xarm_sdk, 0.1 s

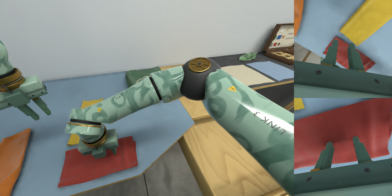R 353 141 857, 1 -1 -100, 20 -98 1, 42. L 432 339 1012, 0 -1 -100, 60 -80 1, 22. Base. Head -3 43. Camera 182 -4 1300, 73 -4 -68, -5 -100 0
right.set_servo_cartesian([353.1, 140.9, 856.7, 179.4, -0.6, 11.3])
right.set_gripper_position(327)
left.set_servo_cartesian([431.9, 339.3, 1012.2, 179.7, 0.1, 36.7])
left.set_gripper_position(173)
base.move(0.0, 0.0, 0.0)
head.move(-3.0, 43.0)

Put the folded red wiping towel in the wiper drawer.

right.set_servo_cartesian([353.5, 141.1, 855.2, 179.5, -0.6, 11.3])
right.set_gripper_position(636)
left.set_servo_cartesian([431.8, 339.3, 1012.1, 179.7, 0.1, 36.7])
base.move(-0.1, 0.0, 0.0)
head.move(-3.2, 43.0)
